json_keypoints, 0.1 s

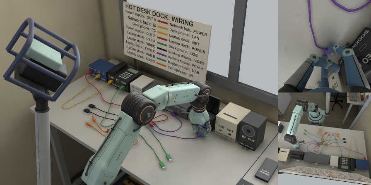R 591 -87 19, 1 -1 -100, 99 -13 1, 28, tips 0 28 102, 17 10 147, -17 9 147. Base. Camera -501 -759 1179, 59 56 -58, 65 -76 -7
{"arm": {"points": [589.1, -86.2, 138.9, 566.7, -83.9, 18.5, 614.8, -90.4, 19.3], "thumb": [0.0, 28.4, 102.3], "index": [16.7, 9.5, 146.7], "middle": [-16.6, 9.5, 146.6]}, "base": [0.0, 0.0, 0.000]}

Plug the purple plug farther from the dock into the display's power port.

{"arm": {"points": [589.2, -86.0, 136.9, 566.6, -83.9, 16.6, 614.8, -90.4, 17.2], "thumb": [0.0, 28.4, 101.7], "index": [17.0, 9.3, 146.2], "middle": [-16.7, 9.6, 146.5]}, "base": [0.0, 0.1, 0.000]}
